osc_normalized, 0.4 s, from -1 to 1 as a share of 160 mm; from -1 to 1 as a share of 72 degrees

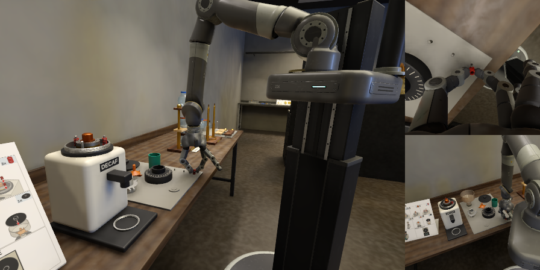R 236 -392 30, -4 2 -100, -93 37 4, 8, tips 0 -17 175, 30 113 166, 0 14 178, -30 113 167. Base. Camera 712 381 388, -54 -81 -21, -84 55 3

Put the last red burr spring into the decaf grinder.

[0.008, 0.080, 0.093, 0.000, 0.000, 0.000, 1.00, 0.000, 0.000, 0.000, 0.000, -0.062, 0.036, 0.000, 0.000, 0.000, 0.000, -0.062, 0.036, 0.000, 0.000, 0.000]
